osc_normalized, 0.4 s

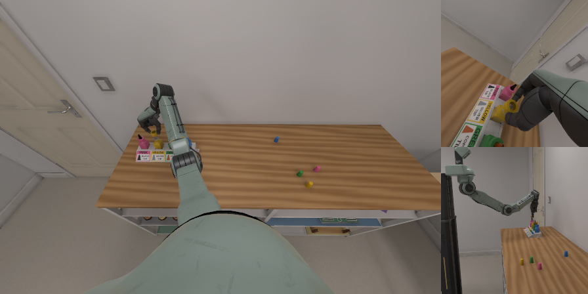R 663 424 185, -1 0 -100, 7 100 0, 17, tips 20 31 148, 20 80 150, 9 54 76, -13 52 68. Base. Head 5 50. Camera 107 7 758, 64 5 -77, 8 -100 0

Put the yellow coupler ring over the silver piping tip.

[0.067, 0.099, -0.050, -0.004, -0.004, 0.086, 0.96, 0.000, 0.000, 0.000, 0.000, 0.000, 0.000, 0.000, 0.000, 0.000, 0.000, 0.000, 0.000, 0.000, 0.000, 0.000, 0.000, 0.000]
